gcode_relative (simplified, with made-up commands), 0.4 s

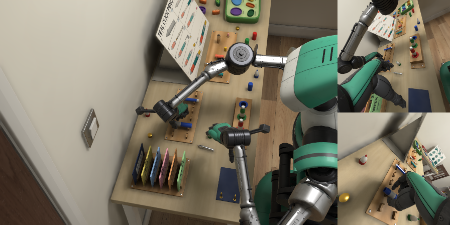R 593 -60 37, -14 0 -99, -1 -100 0, 14, tips 15 26 124, 15 66 126, 6 43 74, -10 40 66, -22 39 59. L 389 86 136, 0 0 -100, -49 87 0, 96, tips 15 12 123, 21 -106 124, 4 -106 125, -13 -107 122, -28 -104 102. Base. Camera 352 859 1298, 18 -60 -78, -98 -21 -6

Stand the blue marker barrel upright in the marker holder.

T1 G91 G1 X0.3 Y0.3 Z-3.4 A0.0 B0.0 C0.0 S3.4
T1 M100 (thumb) 0.1 4.8 0.1
T1 M100 (index) 1.1 -7.6 0.2
